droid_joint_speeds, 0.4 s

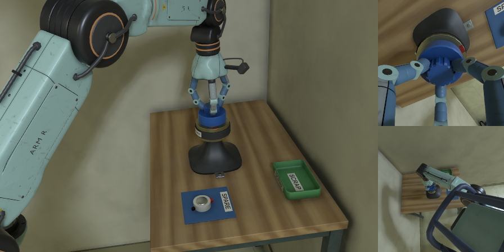R joints -53 34 63 -9 76 -158, 369 472 171, 0 2 -100, -84 -54 -1, 35, tips 0 -26 146, 22 13 146, -22 12 147. Torso joints 144. Base. Camera 311 -345 584, -1 87 -50, 100 -4 -8

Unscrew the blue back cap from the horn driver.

[0.00, 0.00, 0.01, -0.01, 0.00, -0.17, 0.85, 0.000, -0.006, 0.003, 0.005, 0.002, 0.002, -0.004, 0.002, 0.002, 0.000, 0.000, 0.000, 0.000]
